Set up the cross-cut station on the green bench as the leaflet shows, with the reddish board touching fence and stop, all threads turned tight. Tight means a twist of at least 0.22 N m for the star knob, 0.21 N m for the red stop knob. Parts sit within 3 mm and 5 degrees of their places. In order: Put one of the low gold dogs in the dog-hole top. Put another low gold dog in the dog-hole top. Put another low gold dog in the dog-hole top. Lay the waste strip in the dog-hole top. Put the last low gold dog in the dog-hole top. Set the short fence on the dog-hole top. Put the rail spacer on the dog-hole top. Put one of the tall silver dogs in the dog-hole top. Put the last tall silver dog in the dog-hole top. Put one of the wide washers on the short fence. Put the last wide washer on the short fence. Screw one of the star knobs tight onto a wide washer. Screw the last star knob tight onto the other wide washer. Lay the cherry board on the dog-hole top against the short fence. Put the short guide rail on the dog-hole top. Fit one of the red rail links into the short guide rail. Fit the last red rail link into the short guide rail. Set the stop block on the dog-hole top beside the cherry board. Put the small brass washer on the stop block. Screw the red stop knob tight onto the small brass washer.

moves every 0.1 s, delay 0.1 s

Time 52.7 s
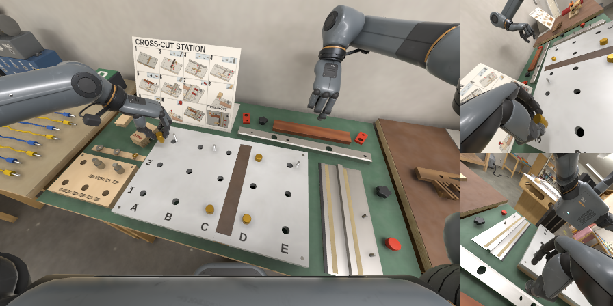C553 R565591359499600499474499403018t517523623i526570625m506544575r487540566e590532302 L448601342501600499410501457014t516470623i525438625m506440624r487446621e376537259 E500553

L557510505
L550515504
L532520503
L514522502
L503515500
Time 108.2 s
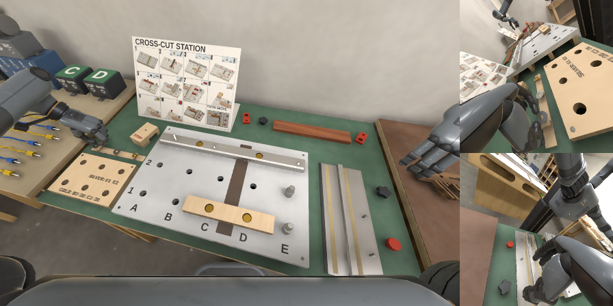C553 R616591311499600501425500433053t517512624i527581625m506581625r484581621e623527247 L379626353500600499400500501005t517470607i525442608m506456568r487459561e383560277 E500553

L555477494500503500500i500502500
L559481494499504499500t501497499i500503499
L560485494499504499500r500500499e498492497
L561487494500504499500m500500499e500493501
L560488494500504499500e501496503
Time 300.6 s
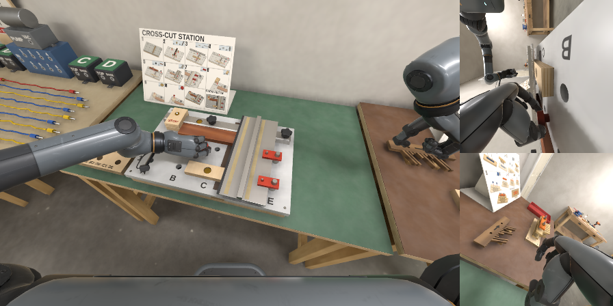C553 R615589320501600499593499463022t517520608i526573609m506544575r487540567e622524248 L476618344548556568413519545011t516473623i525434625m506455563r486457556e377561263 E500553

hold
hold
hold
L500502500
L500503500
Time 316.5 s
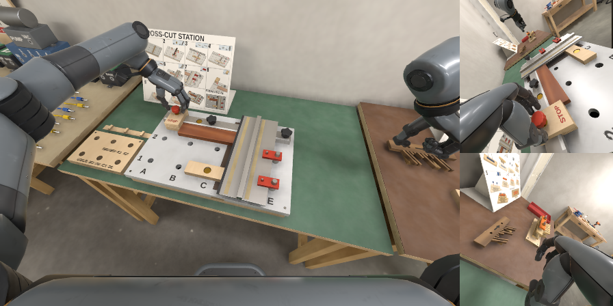C553 R615589320501600499593499463022t517520608i526573609m506544575r487540567e622524248 L447608382499600498400499504042t516482624i526423625m506424625r487459562e407548301 E500553

L500501499501462500500r500500503e470483476
L501500499501462500500m500501500
L501500500501462499500
L500501500501464499500
L500501500501467499500
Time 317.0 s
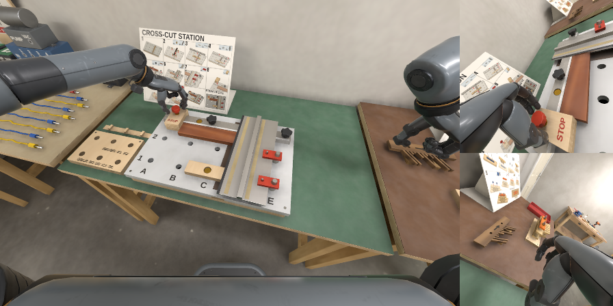C553 R615589320501600499593499463022t517520608i526573609m506544575r487540567e622524248 L447609381500600499422499437043t516483624i526424625m506424624r487460566e392539289 E500553

L501500499501473499500e498486495
L501500499501479500500
L501500500501487500500
hold
hold
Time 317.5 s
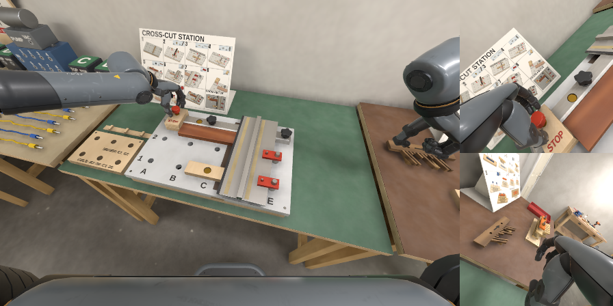C553 R615589320501600499593499463022t517520608i526573609m506544575r487540567e622524248 L447609381501600500458501409043t516483624i526424625m506424624r487460566e390534286 E500553

hold
hold
L481498495
L467497490499500500500
L489498491
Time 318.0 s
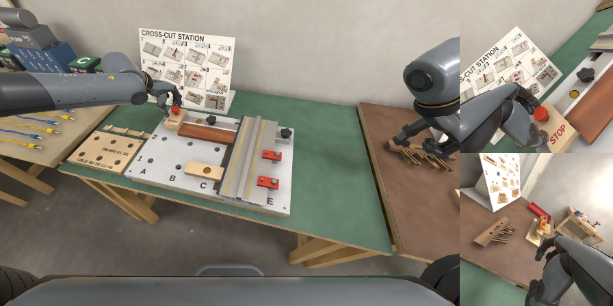C553 R615589320500600499593499463022t517520608i526573609m506544575r487540567e621524248 L442609380501600500458501409044t516483624i526422625m506424624r487460567e389534284 E500553

L521500493i500504500
L537500490i500505500
L538500487i499509499e507498508
L529500509e516501519
L516500532t500499500i500501500e524504527
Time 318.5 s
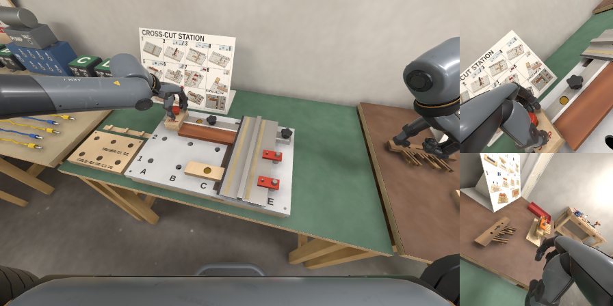C553 R615589320501600499593499463022t517520608i526573609m506544575r487540567e621524248 L452609376501600499458500409043t516483624i526425624m506423625r487460567e389533284 E500553

L495502526i500499500
L478502509i500498500
L471500503i500499500
L468501504t493498499
R496499502 L466501493
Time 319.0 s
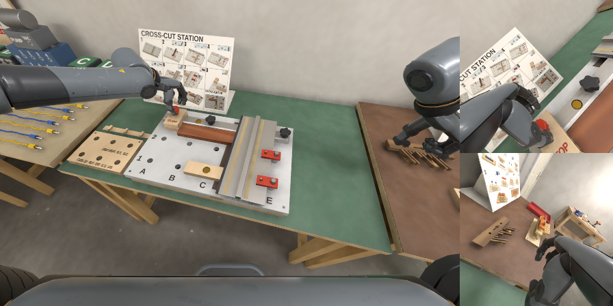C553 R615589320500600499593499463022t517520608i526573609m506544575r487540567e621524249 L446608385501600499459500409047t521487624i526424624m506424624r487460567e392534290 E500553

L473501476t497497499
R501500500 L499499478t499500500
L527498488e504497504
L539499490
R504502499 L546500487
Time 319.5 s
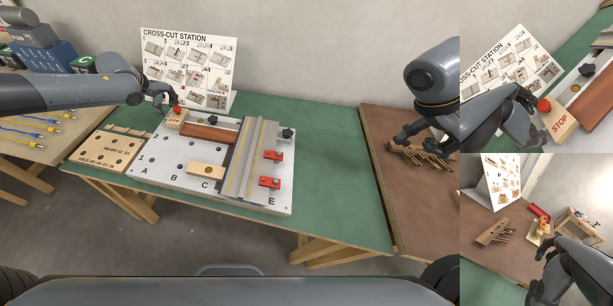C553 R615588320501600499593499463022t517520608i526573609m506544575r487540567e623524248 L444608378502600500460501408046t516483623i527416625m506424624r487460567e389532282 E500553

R505501496 L533500509i499507500
L520500533i500502500
R498499501 L495501527
R497500504 L475502509i500499500
R497499502 L468501503t499500500e491497490
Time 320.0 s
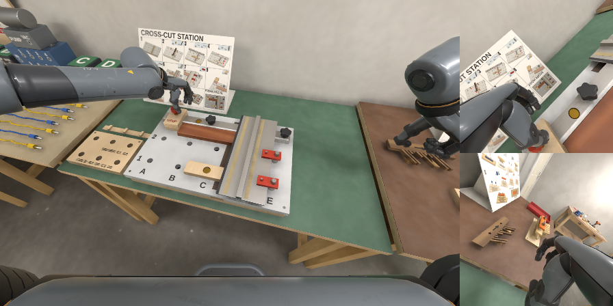C553 R615589320500600499593499463022t517520608i526573609m506544575r487540567e622524247 L453609385502600499458500409041t521482624i526425625m506424624r487460567e395535291 E500553

L466501503t493502500e493497492
L461501491e484495481
R496500503 L469502477t492495499
R499500501 L498500479t498498500
R503500497 L529498489
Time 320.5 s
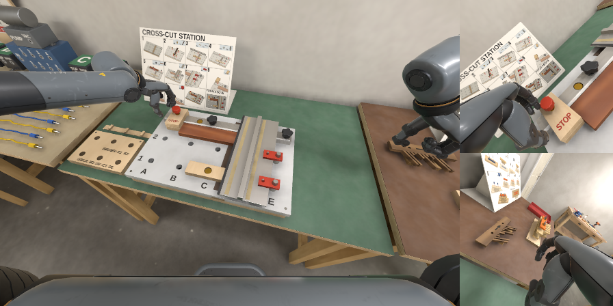C553 R615589320501600499593499463022t517520608i526573609m506544575r487540567e623524248 L439609378502600500459500409043t516483623i526424625m506424624r487460567e388533282 E500553

R505501497 L540498490t501500500
L547500487t501500500
R504501496 L532500510i499507499
R501499497 L518500533i500502500e526504529
R498499502 L495501528
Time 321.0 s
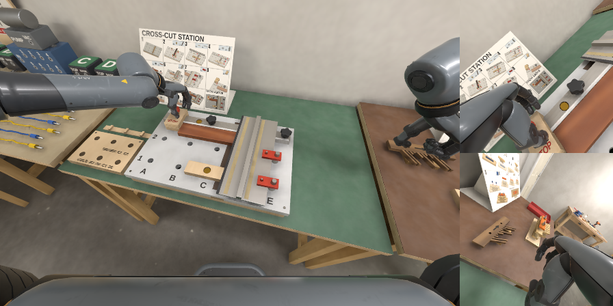C553 R615589320500600499593499463022t517520608i526573609m506544575r487540567e621524249 L454609381501600500459500409042t516483624i526424624m506424624r487460567e391534288 E500553

R497500504 L475501509
R497500501 L468500502
R497498500 L466501503t493502500
L462501492
L470501477t493495499
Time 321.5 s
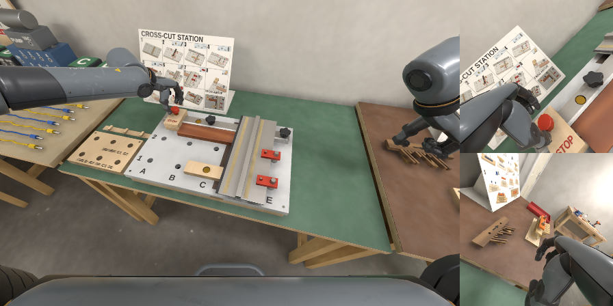C553 R615589320500600499593499463022t517520608i526573609m506544575r487540567e621524249 L443608385501600500459500409044t519485624i526424625m506424624r487460567e392535289 E500553

L498500478t498498500
R503500496 L529498488e504497504
L539499490t501500500e508498510
R504501499 L548500487t501500500e508499510
R505501496 L534499510i499507499m500501500
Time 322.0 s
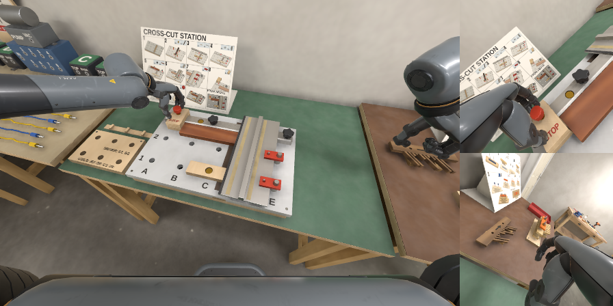C553 R615589320501600499593499463022t517520608i526573609m506544575r487540567e623524247 L449609376502600500460500409045t516482624i526421625m506420625r487460567e389533282 E500553

L522500533
R498499501 L509501530
R496500505 L500502513i500499500
L497500502
R499499499 L498498498
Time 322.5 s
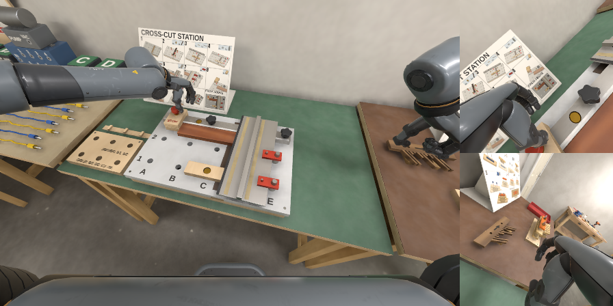C553 R615589320501600499593499463022t517520608i526573609m506544575r487540567e622524247 L456609386501600499458500409042t517482624i526424624m506424624r487460567e397535292 E500553

L497499497
L486500497
R501500500 L474501498
L470501502t496504500
R497499500 L467501504t493505500
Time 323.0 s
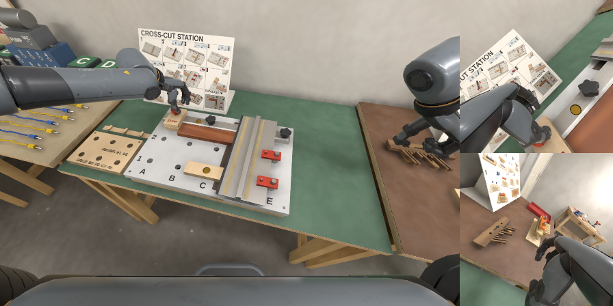C553 R615589320500600499593499463022t517520608i526573609m506544575r487540567e621524249 L450609385502600499458500409039t527480623i526424624m506424624r487460567e393535290 E500553

L461501492t486502500e485494482
L468502477t490496499
L498500478t498498500
R503500497 L528498488t501498500
R504501498 L540499490
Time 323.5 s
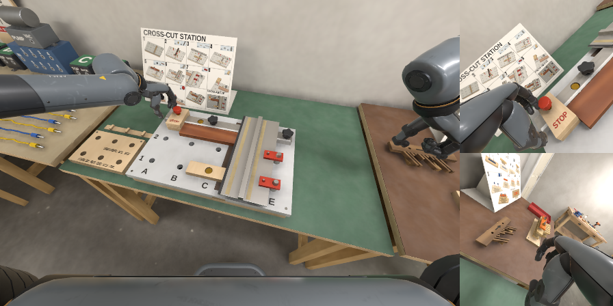C553 R615589320501600499593499463022t517520608i526573609m506544575r487540567e623524249 L440609378501600500460500409044t515484623i526423624m506424624r487460567e388533281 E500553

R504501498 L547500487t502499500
L533499510i499508500e518502521
L519500534i500502500e527505530
R498499502 L495501528e514502515
R497500505 L474502509i500499500
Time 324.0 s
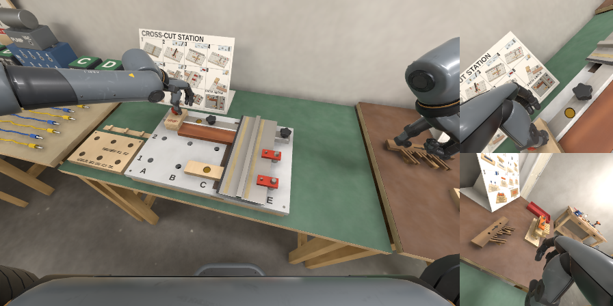C553 R615589320500600499593499463022t517520608i526573609m506544575r487540567e622524248 L455609385501600499458500409042t517483623i526425625m506424625r487460567e394535291 E500553

R497500502 L468500502t498500500
R497499499 L466500503t493502500
R496498501 L462500492t486499500
L469501477t491495499
R500500501 L497501478t498498500
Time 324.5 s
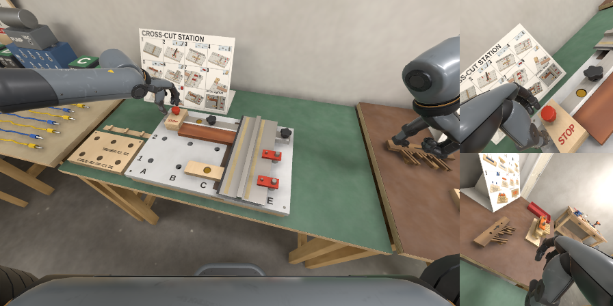C553 R615589320501600499593499463022t517520608i526573609m506544575r487540567e622524248 L440609382502600500459500409043t516484624i526424625m506424625r487460567e390534286 E500553

R503500497 L528498488t501499500
R504501497 L540498490e508498510
R504502498 L548500488
R505501496 L534500510t501500500i499508500
L520500533i500502500
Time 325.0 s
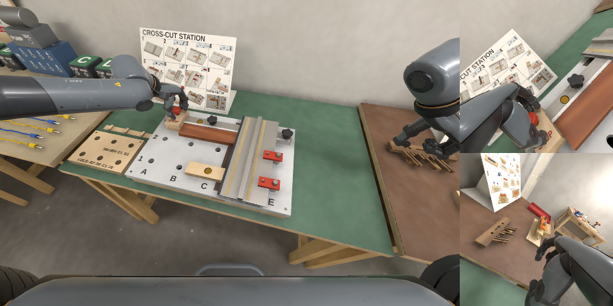C553 R615589319501600499593499463022t517520608i526573609m506544575r487540567e622524248 L452610376501600499459500409043t516483623i526423625m506422625r487460567e389533284 E500553

R498499501 L495500528
R496500504 L474502509
R497499502 L468501502
R498498500 L465501503t493502500e493497492
R496499502 L461501492t489500500
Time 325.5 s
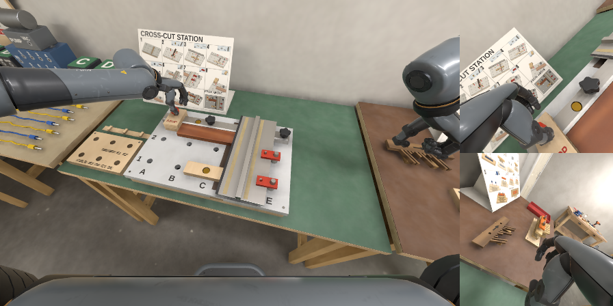C553 R615589320500600499593499463022t517520608i526573609m506544575r487540567e621524249 L447609385502600499458500409046t527487624i526424625m506424625r487460567e392536290 E500553

L469501478t491495500
R499500501 L498501480t497498500
R503500497 L528498489t500499500
R505501497 L539498490
R504501498 L545500487
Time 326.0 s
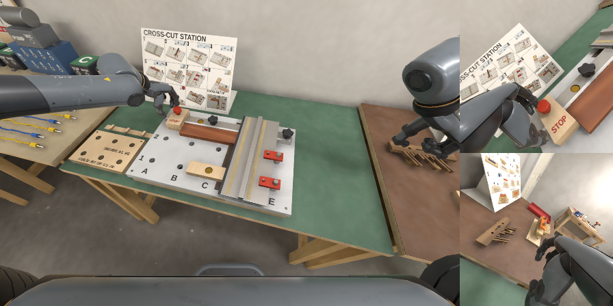C553 R615589320501600499593499463022t517520608i526573609m506544575r487540567e623524249 L445609378502600500460501409045t516482624i527417625m506424625r487460567e389534282 E500553

R503500496 L530500510e517502520
L516500533e526502528
R498499502 L494501527
R498500504 L475501508
L469500502
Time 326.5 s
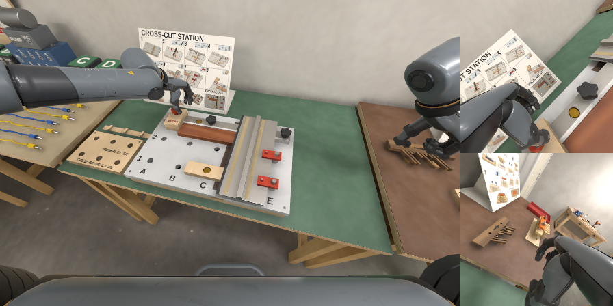C553 R615589320500600499593499463022t517520608i526573609m506544575r487540567e621524248 L453609385502600499458500409042t522482624i526424625m506424625r487460567e395535291 E500553

R497499500 L469501504t493502500
L480503497t489502500
R496499504 L493504489t486498500
L505503488t493497499
R502501498 L506499494t498499500
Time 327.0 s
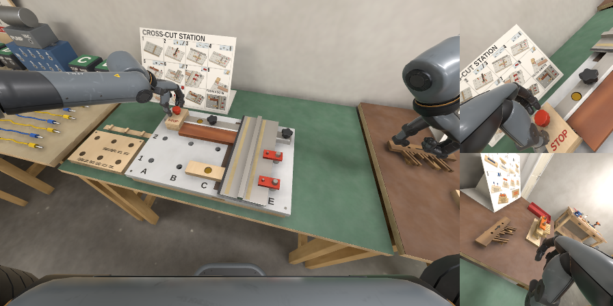C553 R615588320501600499593499463022t517520608i526573609m506544575r487540567e623524248 L447610381502600499459500409043t517484624i526424625m506424625r487460567e392534286 E500553

R504501496 Lt501499500
R502500497 L503500500
hold
hold
R500500501 L499500500
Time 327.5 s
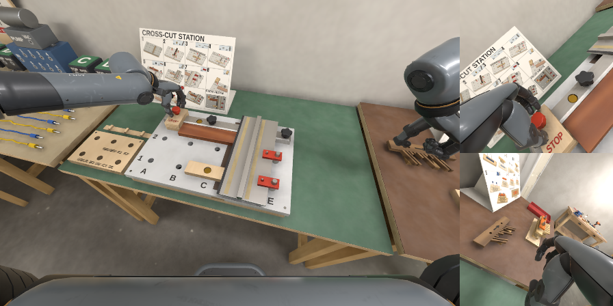C553 R615589319501600499593499463022t517520608i526573609m506544575r487540567e622524248 L448610381502600499458500409042t517483624i526424625m506424625r487460567e391534286 E500553

R500500501 L499499499
R500500500 Lt500494500i499506500m500506500
L500501499501500500500t500489500i499511500m500511500
Lt500488500i499512500m500512500
L500500500t500489500i499512500m500512500
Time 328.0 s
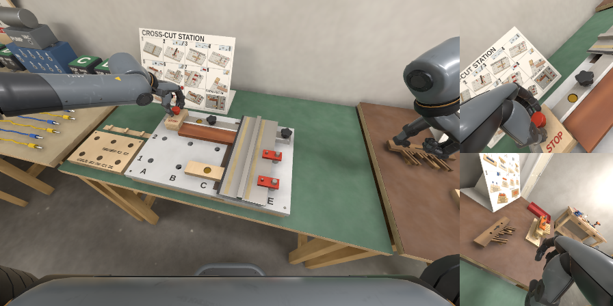C553 R615589320501600499593499463022t517520608i526573609m506544575r487540567e622524248 L447610381501600500458501409029t517476624i525431625m506431625r487460567e390535286 E500553

Lt500502500i500501500m500505500
Lt501493498i500505499m500503499
L499500500t503477493i499511496m500508496r500500498
Lt504463485i499518493m500514492r500500497
Lt505461483i498520492m500516491
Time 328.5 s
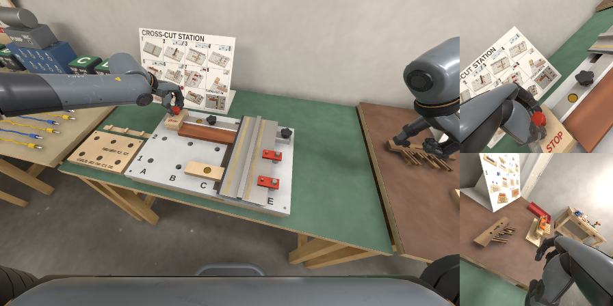C553 R615589320501600499593499463022t517520608i526573609m506544575r487540567e622524248 L447610381502600500458501409022t516474624i525435625m506437625r487460566e390535286 E500553

Lt505461483i498522492m500517492r500500497
L500499501500502501500r500500497
L500499500500512501500
L499499500500522500500r500500497
L499499501500526500500
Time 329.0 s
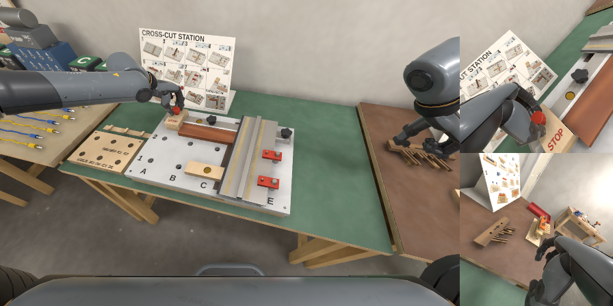C553 R615589320501600499593499463022t517520608i526573609m506544575r487540567e622524248 L447610381501600500447501415020t517472623i525434625m506438624r487460561e390534286 E500553

L500499500500527500500
L500499500500528500500i498523491r500499498
L500499500500529500500
L499499499500529500500e512512513
L500499499500528500500t501463484r500499498
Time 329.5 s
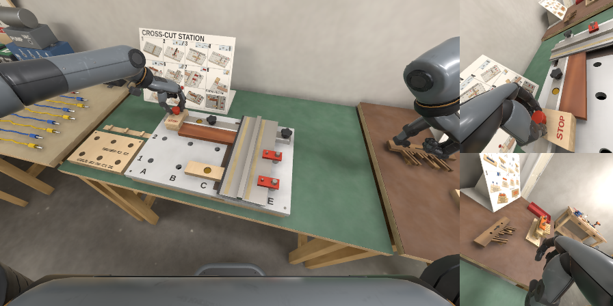C553 R615589320501600499593499463022t517520608i526573609m506544575r487540567e622524248 L447610381501600500412501452019t520472623i525434625m506438624r487459558e393541290 E500553

L500499498500528500500
L500499498500527500500
L499499498500521500500
L499499498500514501500
L499499498500510501500t498464484i498524491r500499500
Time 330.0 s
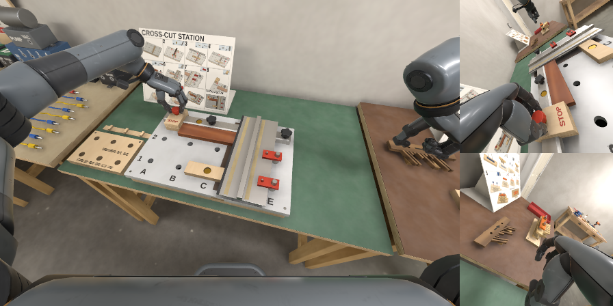C553 R615589320501600499593499463022t517520608i526573609m506544575r487540567e622524248 L447610381502600500400502494019t521472623i525434625m506439624r487458556e402547298 E500553

L500499499500498500500
hold
L499499498
hold
Lt497464484
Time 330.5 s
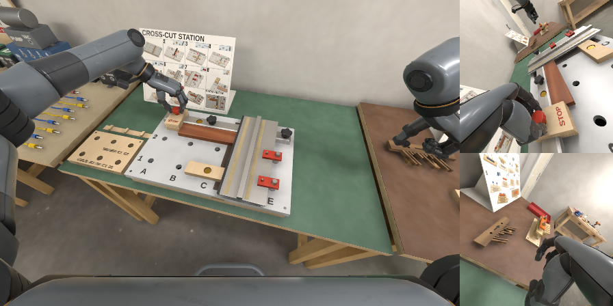C553 R615589320501600499593499463022t517520608i526573609m506544575r487540567e622524248 L447610381502600500400502493019t520472623i525434625m506438624r486457556e402548299 E500553

L499499499500502500500
L499499499500505500500
L499499499500508500500
L500499499500498500500
hold
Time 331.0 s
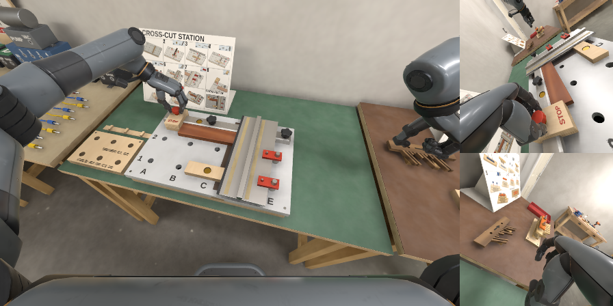C553 R615589320501600499593499463022t517520608i526573609m506544575r487540567e622524248 L447610381502600500400502498019t520472623i525434625m506438624r486457556e404549300 E500553

hold
hold
hold
L500500500t498481494i499513496m500509496
Lt500499500i500500501m500501500
Lt500501500i500499500m500499500
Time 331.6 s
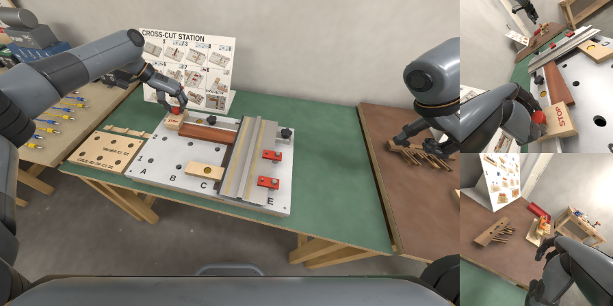C553 R615589320501600499593499463022t517520608i526573609m506544575r487540567e622524248 L447610382502600500400502493020t518472623i525434625m506438625r486457556e402548299 E500553

Lt500501500i500498500m500498500
L500500499t499501499i500498499m500498499
Lt499502500i500498500m500497500
Lt499507500i501494500m500490500r500501504
L500497500t498498500i499506499m500499500r500503510
